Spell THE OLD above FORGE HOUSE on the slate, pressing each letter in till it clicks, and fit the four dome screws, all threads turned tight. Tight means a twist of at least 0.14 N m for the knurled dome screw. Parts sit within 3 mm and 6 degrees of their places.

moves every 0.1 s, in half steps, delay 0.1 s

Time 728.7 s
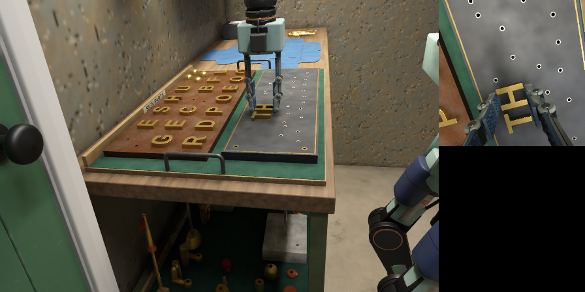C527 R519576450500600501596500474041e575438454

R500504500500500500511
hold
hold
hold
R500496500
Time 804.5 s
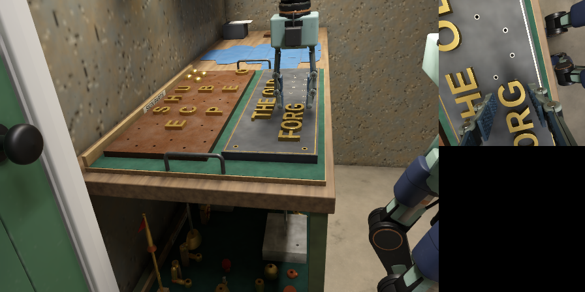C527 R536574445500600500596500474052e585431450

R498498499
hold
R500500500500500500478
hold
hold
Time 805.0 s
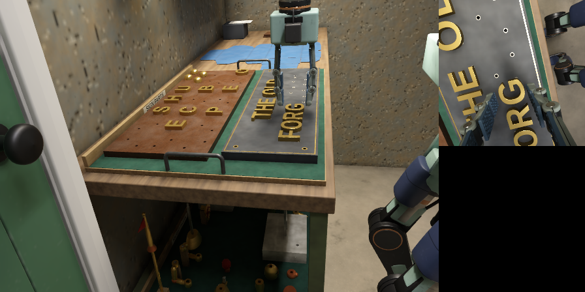C527 R536572445500600500596500474045e587430449

hold
hold
hold
R500506500
R500518500
R500526500
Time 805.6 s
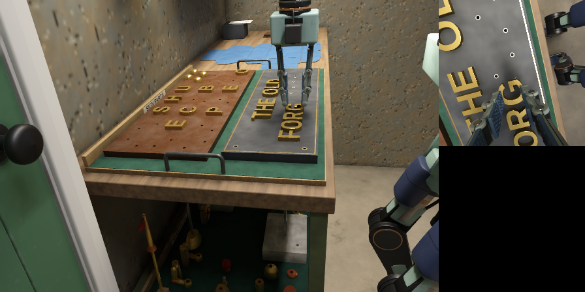C527 R536573445500600501596500474030e586430450

R500528500
hold
R500522500498500499500
R500518500
hold
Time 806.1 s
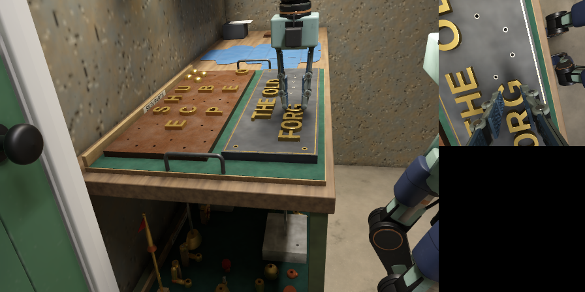C527 R536574445499600501597501474030e585431450

hold
R498504499
R492490499500500500505
R469478497
R444474497500500500508
R424486494
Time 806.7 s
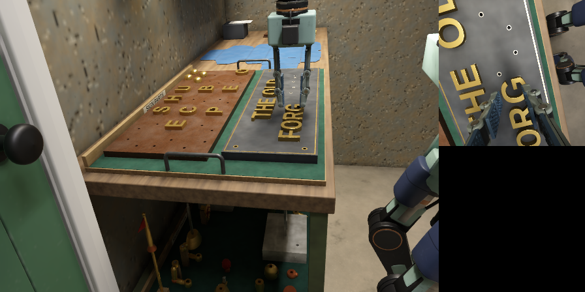C527 R533572445499600501596501474035e585431450

R409496493500500500505
R405500493
R405502493499500502505
R407502494
R405502493499500502505e445546510
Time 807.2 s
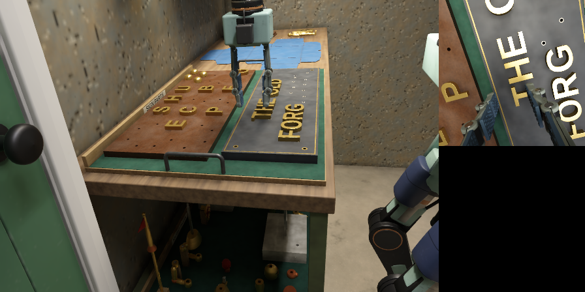C527 R509570443500600500597500474051e572439453

R405502492e445550506
R405502492e445550499
R405500493
R408502495
R419504494
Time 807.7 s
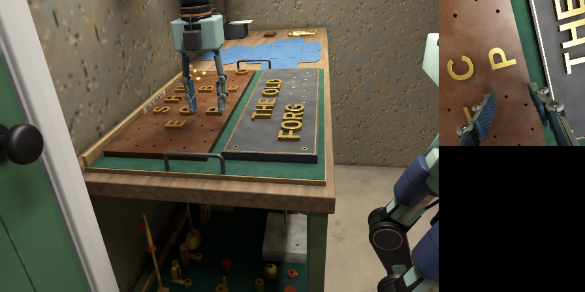C527 R483570441500600500597500474056e557453453

R432502495
R453504496
R471508498
R487508500
R496504501
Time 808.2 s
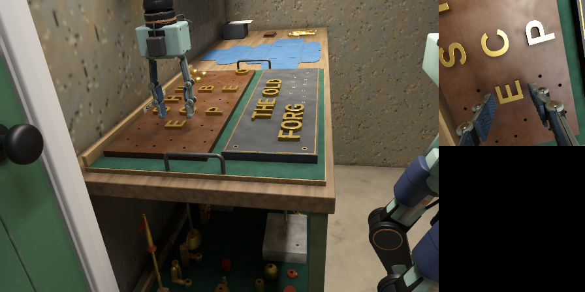C527 R467571440500600500597500474056e547465450

hold
R500500500
hold
hold
R500514500500498500500
R500526500
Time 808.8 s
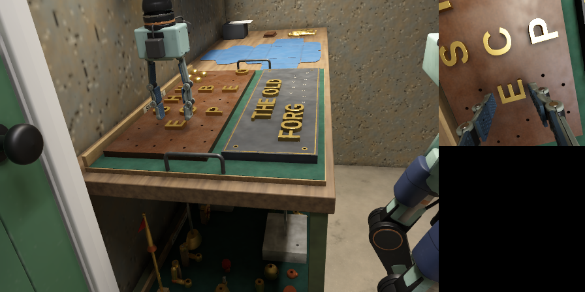C527 R467572440499600500597501474056e546465450

R500526500
R500516500
R500508500
hold
hold
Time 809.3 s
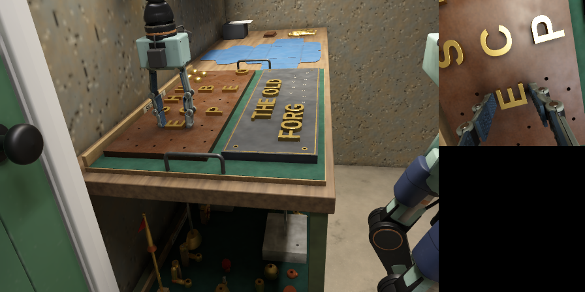C527 R467577440499600500597501475056e545468450

R500500500500500500496
hold
hold
hold
R500500500500500500477
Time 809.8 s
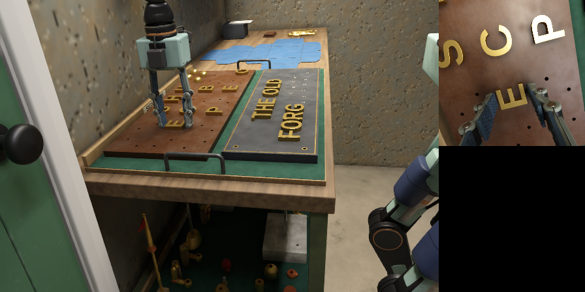C527 R467577440499600500597501475052e545468450

hold
hold
hold
hold
hold
